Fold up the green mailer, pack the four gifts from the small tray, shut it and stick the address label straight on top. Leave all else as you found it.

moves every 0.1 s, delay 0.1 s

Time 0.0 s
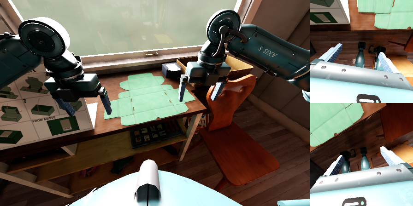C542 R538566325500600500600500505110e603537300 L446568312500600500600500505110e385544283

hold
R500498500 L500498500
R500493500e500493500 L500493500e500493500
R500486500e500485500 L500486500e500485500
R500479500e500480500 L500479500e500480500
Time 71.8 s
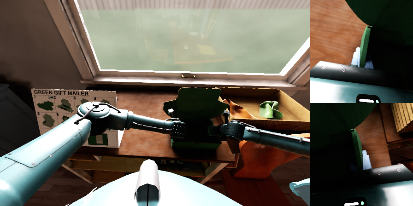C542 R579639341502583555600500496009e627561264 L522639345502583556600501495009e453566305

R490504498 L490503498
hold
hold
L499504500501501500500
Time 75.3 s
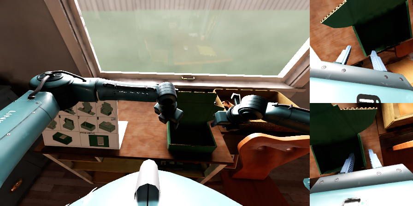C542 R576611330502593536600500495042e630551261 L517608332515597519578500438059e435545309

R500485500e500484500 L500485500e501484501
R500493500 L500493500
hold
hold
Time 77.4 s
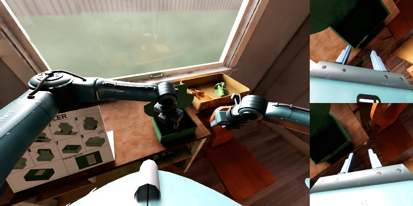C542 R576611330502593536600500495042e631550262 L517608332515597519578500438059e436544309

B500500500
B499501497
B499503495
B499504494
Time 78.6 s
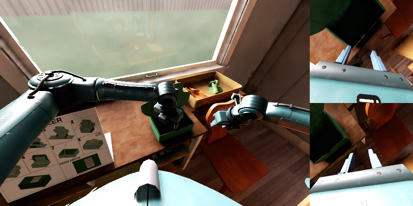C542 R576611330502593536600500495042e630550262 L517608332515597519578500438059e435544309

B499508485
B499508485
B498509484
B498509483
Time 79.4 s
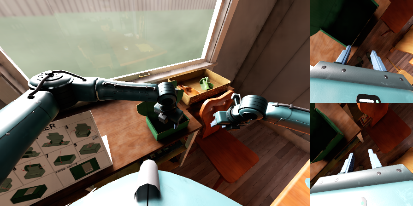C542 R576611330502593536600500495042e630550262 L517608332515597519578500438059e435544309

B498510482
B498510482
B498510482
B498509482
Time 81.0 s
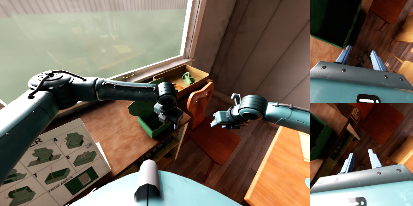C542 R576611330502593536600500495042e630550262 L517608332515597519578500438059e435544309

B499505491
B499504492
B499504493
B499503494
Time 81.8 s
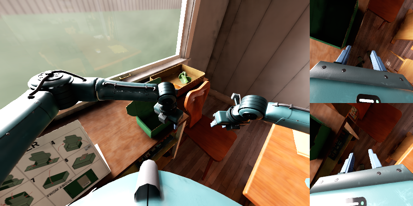C542 R576611330502593536600500495042e630550261 L517608332515597519578500438059e435544309

hold
hold
L486497501500502500500
L470493502500504500500
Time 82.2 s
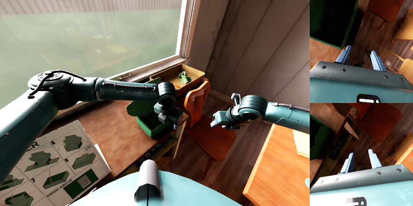C542 R576611330502593536600500495042e630550261 L517608332515597519578500437059e435544309

L454488503500506500500
L443486503500508500500
Re500500500 L435484505500509500500e439489478
L430484506499509500500e438489471
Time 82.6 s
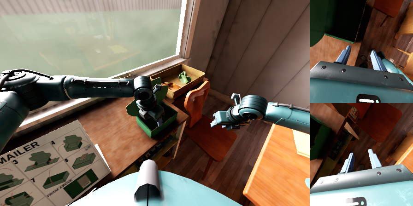C542 R576611330502593536600500495042e630550261 L496603333517597518571500430059e417541305

L429487508499508501500e443492467
L429489510500507501500
L429492512500506501500
L428494514500504500500
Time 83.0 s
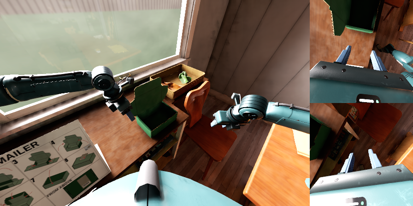C542 R576611330502593536600500495042e630550261 L466597336519597516563500422059e393538292

L428497516499503500500e470501467
L428499517500503501500e477499470
L428502514500502501500e480501472
L428505509500502501503e482505472
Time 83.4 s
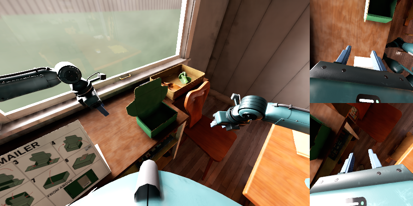C542 R576611330502593536600500495042e630549261 L435596343520597514559500419059e379538277

L428508501500502501500e483504471
L429515492500502501500e484505469
L432519482500502500500e484504466
L436524474500502500500
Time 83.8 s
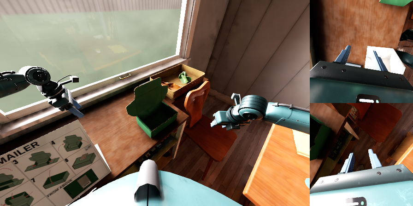C542 R576611330502593536600500495042e630550261 L408600342520597513557500418062e372541264

L441528467500502501500
L445529463500502501500
L446530460500502501500
L448530460500502500500
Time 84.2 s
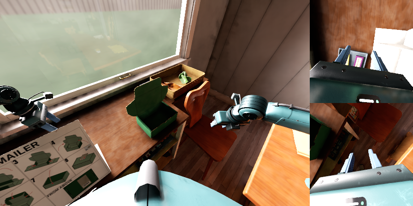C542 R576611330502593536600500495042e630550261 L379613327520597513554500416062e367543248

L451529462500502500500
L455526465
L463521472500501501500
L473515480
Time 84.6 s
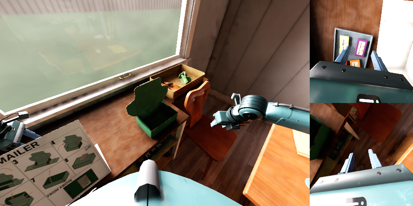C542 R576611330502593536600500495042e630550261 L359624311521597512552500415062e365543237

L486509489
L495503496
hold
hold
hold
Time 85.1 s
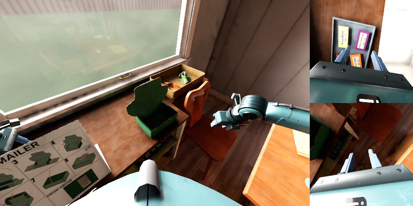C542 R576611330502593536600500495042e630550261 L354627307520597512552500414062e365544235

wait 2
L505514503500501500497
L510528505
L511535506
L510534505
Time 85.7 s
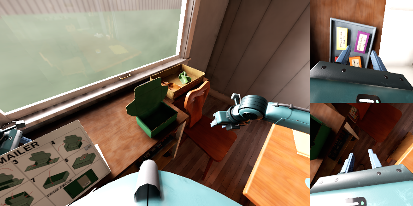C542 R576611330502593536600500495042e630550261 L356633308521597512551500414059e365545238

L507530503500501500500
L503525502
L500523501500500500500e503508515
L500521500e503507514
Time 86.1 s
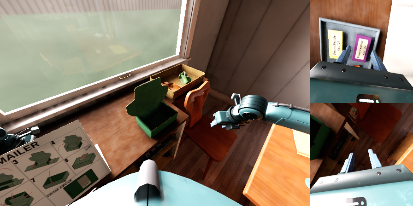C542 R576611330502593536600500495042e630550261 L359646310521597512550500413059e366550245

L500512500
L500505499
hold
hold
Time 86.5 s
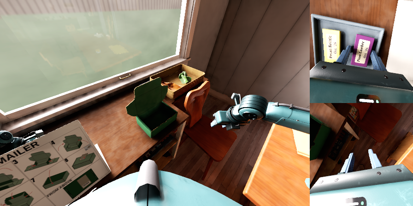C542 R576611330502593536600500495042e630550261 L359651310521597512550500414059e367551249

L499501499500500500496
L499499499
L500499499500500500496
L500499500
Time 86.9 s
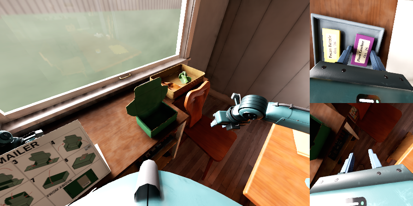C542 R576611330502593536600500495042e630550261 L359651310521597512550500414052e367551248

L500499500500500500496
L500500500
L500500500500500500496
hold
L500500500500500500496
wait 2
L500486500
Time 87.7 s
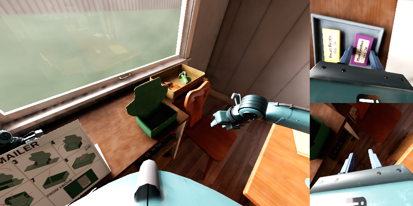C542 R576611330502593536600500495042e630550261 L359651310521597512550500414049e367551248

L500470501
L503454503
L509447507
L524450519500499500500
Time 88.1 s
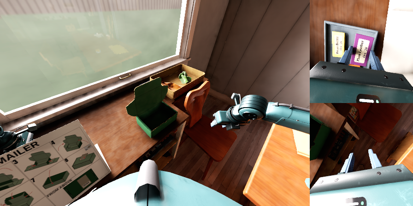C542 R576611330502593536600500495042e630550261 L360637311521597512550500414049e366547243

L539456531500498500500
L548462538500498500500
L550464540500498499500
L551465539500498499500e506495534
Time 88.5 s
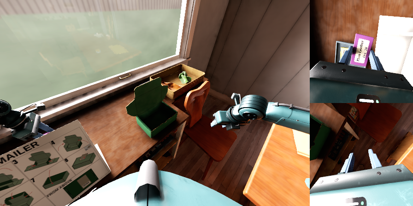C542 R576611330502593536600500495042e630550261 L376618324520597513553500415049e366544243

L552465538500498500500e509493536
L555467535500498500500e510491536
L559470530500498499500
L563475521500498499500
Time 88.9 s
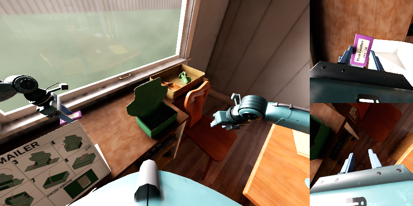C542 R576611330502593536600500495042e630550261 L399604339520597513555500417049e369542258

L568480513500498500500
L571487503500498500500
L571492496500498499500e516494526
L571497489500498499500e518495527
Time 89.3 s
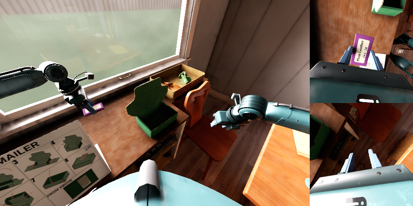C542 R576611330502593536600500495042e630550261 L428597344519597514558500418049e376539272

L571500485500498499500e522496529
L571506489500498499500e528498533
L570512496500497500500e537501538
L566520508500497500500e545506540
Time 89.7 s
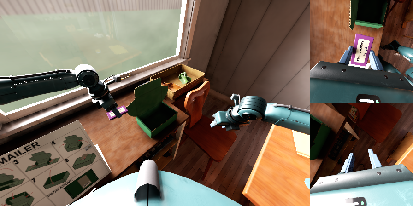C542 R576612330502593536600500495042e630550261 L458598340519597515560500420049e386538285

L561528520500498499500
L553535531500498499500
L545540538500497500500
L538539541501498500500
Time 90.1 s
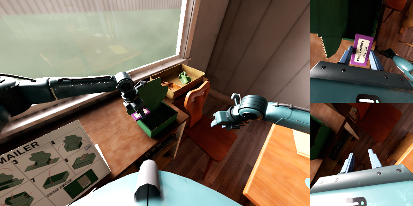C542 R576611330502593536600500495042e630550261 L483610349518597514563499423049e407543301

L533537539501498500500
L525530532
L517521523501499500500
L508511513
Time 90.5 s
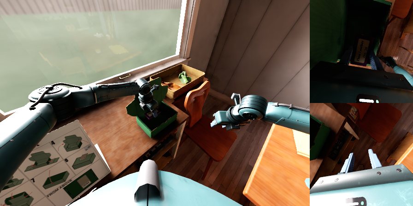C542 R576611330502593536600500495042e630550261 L496625363518597515565499424049e429553307

L502504505
hold
hold
hold
hold
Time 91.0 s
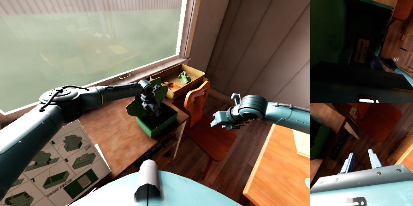C542 R576611330502593536600500495042e630550261 L498627365518597516565500424049e434555308

hold
hold
hold
L499500501
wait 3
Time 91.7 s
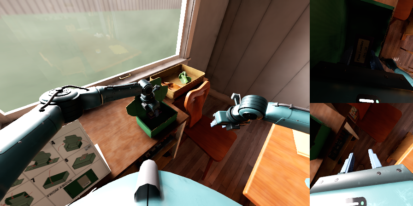C542 R576611330502593536600500495042e630550261 L498627366518597515565500424049e434556308

L500513500e503504499
L500527500e507512498
L500540500e511521496
L500545501e514525493
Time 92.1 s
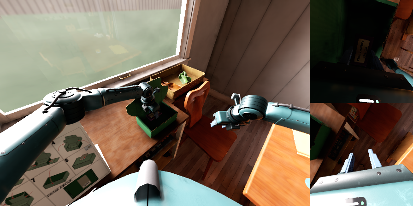C542 R576611330502593536600500495042e630550261 L498632366518597515565500424049e436558307

L500540500e514522493
L500529500
L500522500
L501518500
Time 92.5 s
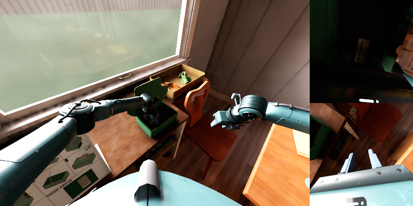C542 R576611330502593536600500495042e630550261 L497649366518597515565500424049e442567305

L500510500
hold
hold
L500500500
hold
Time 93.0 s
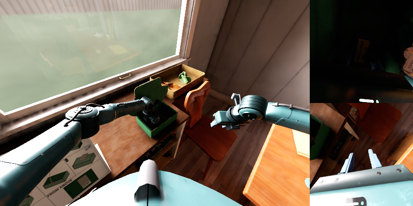C542 R576611330502593536600500495042e630550261 L498653366518597515565500424049e444570304

hold
hold
L500500500500500500512
hold
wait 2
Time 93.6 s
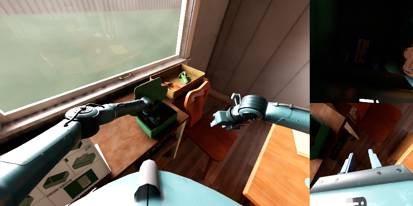C542 R576611330502593536600500495042e630550261 L498653366518597515565500424061e444570304

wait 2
L499488500
L499473500
L499456500
L498446498
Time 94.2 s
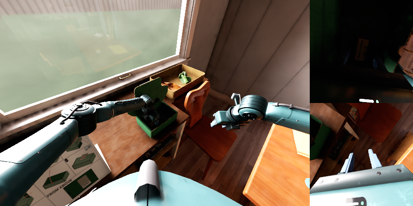C542 R576611330502593536600500495042e630550261 L497647366518597516565500424061e441567305

L490442489500499500500e465464505
L480445477e454463500
L470450465499498500500e446466493
L463455459e442470485
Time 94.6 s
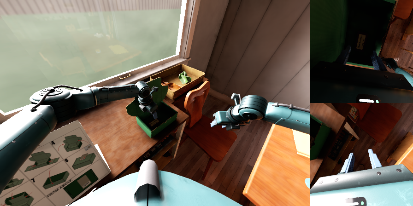C542 R576611330502593536600500495042e630550261 L493624361518597517566501425061e426553307

L458458458499498500500e443473479
L453460461499498500500e443478472
L446466470499498500500e446483466
L437472480499498500500e448486460
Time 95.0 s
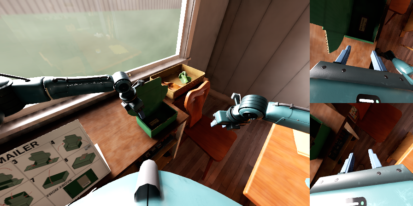C542 R576611330502593536600500495042e630550261 L476605344517597517568501427061e402541298

L432482493499498500500e456493460
L430490504499498500500e464499462
L428495512499498500500e472500466
L428500514e479502471
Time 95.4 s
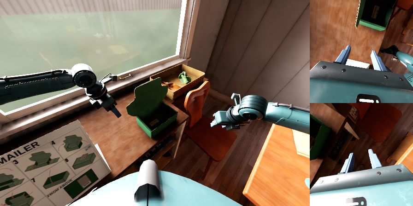C542 R576612330502593536600500495042e630550261 L448597340517597518570501429061e383538281

L427503511500498501500e481504471
L427505504500498501504e482505469
L428509495500498500500e483504467
L430514487500498500500e484505465
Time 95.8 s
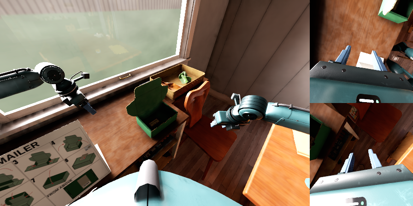C542 R576611330502593536600500495042e630550261 L421597344517597517572500431061e374539268

L434518478500498501500e485505462
L438521470e487505460
L441522465500499500500e489504459
L443523462500498500500
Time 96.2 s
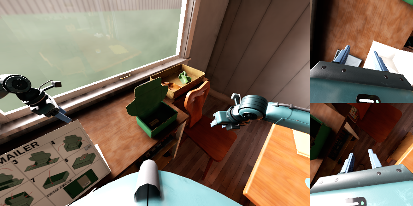C542 R576611330502593536600500495042e630550261 L392603337517597518574500432065e368541252

L444525460
L444524460500499501500
L443524460500498501500
L444524460
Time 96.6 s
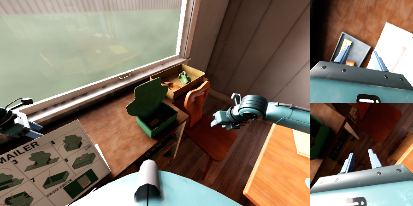C542 R576611330502593536600500495042e630550261 L365614318516597518575500434065e365542236

L448523462
L452521466500499500500
L461517473
L472512480499499501500
